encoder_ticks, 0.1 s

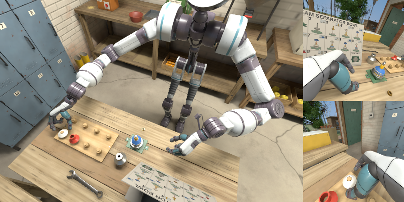R joints 49 55 -21 89 26 -56 91, 839 -573 61, 52 26 -82, 49 -87 3, 47, tips 21 11 154, 21 104 155, 8 54 93. L joints 54 49 -41 117 52 -47 65, 679 80 93, -1 -70 -71, -100 1 0, 19, tips 21 -30 153, 22 -85 155, 9 -54 93. Torso joints 474. Base. Camera 1013 90 899, -56 -23 -79, -40 92 2
2604,2669,1807,3058,2341,1406,3089,47,21,11,154,21,104,155,8,54,93,2660,2605,1576,3377,2641,1514,2782,19,21,-30,153,22,-85,155,9,-54,93,474,0,0,2048

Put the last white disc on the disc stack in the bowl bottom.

2613,2643,1799,3030,2317,1420,3087,48,21,11,154,22,105,155,9,54,93,2660,2605,1576,3378,2641,1514,2782,19,21,-30,153,22,-85,155,9,-54,93,474,0,0,2048
